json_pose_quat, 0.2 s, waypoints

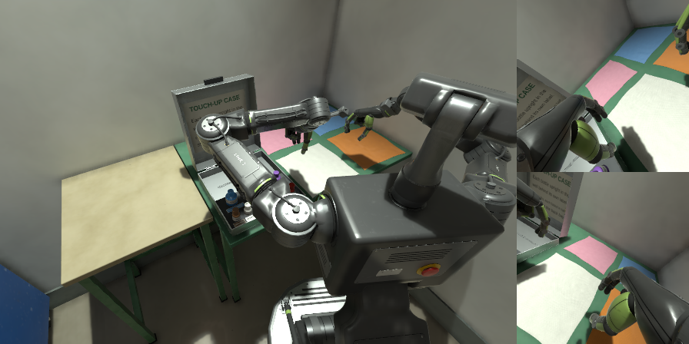R 511 -127 943, -8 25 -96, 84 53 7, 45, tips 15 17 124, 23 77 125, 6 77 125, -10 40 66, -21 39 60. L 438 108 955, 0 1 -100, -98 -19 0, 47, tips 15 -16 124, 23 -77 126, 7 -77 125, -10 -41 66, -21 -39 59. Base. Camera -275 319 1497, 73 -6 -68, -9 -100 -1
{"right": {"position": [0.511, -0.127, 0.943], "rotation": [0.094, -0.475, -0.870, -0.093], "gripper": 0.045, "thumb": [0.015, 0.017, 0.124], "index": [0.023, 0.077, 0.125], "middle": [0.006, 0.077, 0.125], "ring": [-0.010, 0.040, 0.066], "little": [-0.021, 0.039, 0.060]}, "left": {"position": [0.438, 0.108, 0.955], "rotation": [0.002, -0.773, 0.635, 0.002], "gripper": 0.047, "thumb": [0.015, -0.016, 0.124], "index": [0.023, -0.077, 0.126], "middle": [0.007, -0.077, 0.125], "ring": [-0.010, -0.041, 0.066], "little": [-0.021, -0.039, 0.059]}, "base": [0.000, 0.000, 0.000]}

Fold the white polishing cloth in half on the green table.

{"right": {"position": [0.521, -0.099, 0.949], "rotation": [0.039, -0.449, -0.892, -0.041], "index": [0.024, 0.076, 0.125], "middle": [0.006, 0.076, 0.125], "little": [-0.021, 0.039, 0.059]}, "left": {"rotation": [0.002, -0.768, 0.641, 0.002], "middle": [0.006, -0.079, 0.125], "little": [-0.021, -0.039, 0.060]}}
